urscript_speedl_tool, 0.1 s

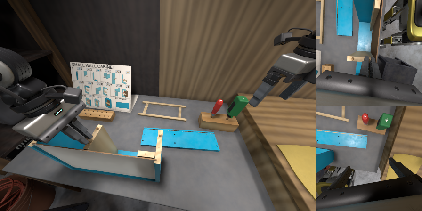R 330 200 237, 0 100 0, 97 0 26, 109. L -209 277 152, 26 96 -6, -25 0 -97, 6. Base. Head 0 44. Camera 541, 0 70 72, 100 0 0

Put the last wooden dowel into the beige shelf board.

speedl(in_tool([0.000, 0.000, 0.000, 0.00, 0.00, 0.00]), a=5) # right
rq_move(2) # right
speedl(in_tool([-0.001, 0.001, -0.003, 0.03, 0.00, 0.01]), a=5) # left
rq_move(208) # left
set_base([0.000, 0.000, 0.00])
set_head([0.00, 0.00])
